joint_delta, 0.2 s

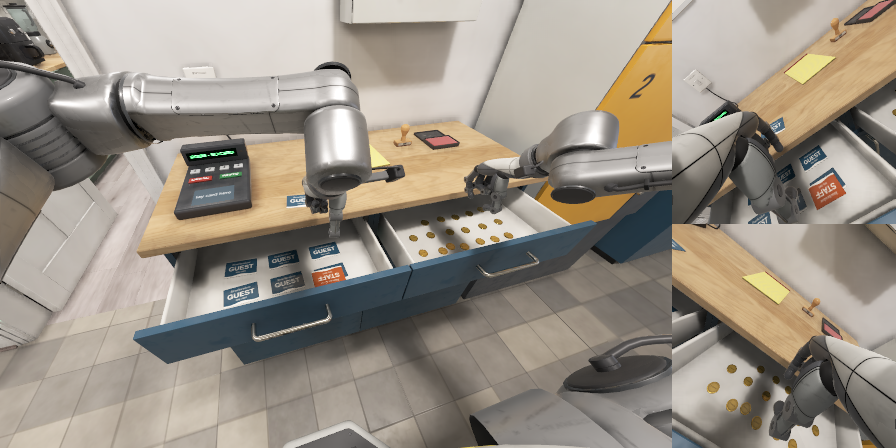R joints 16 121 -36 130 69 -27 53, 500 -500 177, 0 0 -100, 100 2 0, 21, tips 15 25 122, 17 77 124, 7 47 80, -11 44 71. L joints 102 25 -71 104 -113 97 -81, 497 -113 215, 0 0 -100, -100 -2 0, 36, tips 13 -15 126, 17 -87 127, 7 -47 80, -11 -43 71. Torso joints 594. Camera 134 -25 553, 71 -20 -68, -27 -96 0

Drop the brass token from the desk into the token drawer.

R511531530498598490441500t500500501i500500500m500500500r500500500 Lt500500500i499499500m500500499r500500500
